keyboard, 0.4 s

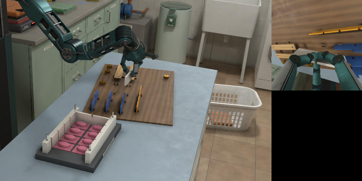R 35 674 1569, -1 96 29, -71 19 -67, 3, tips 0 -7 151, 6 4 150, -14 8 153. Base. Camera 800, 3 44 90, 100 -8 0

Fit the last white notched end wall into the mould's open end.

> d2 r11 s97 e17 x3
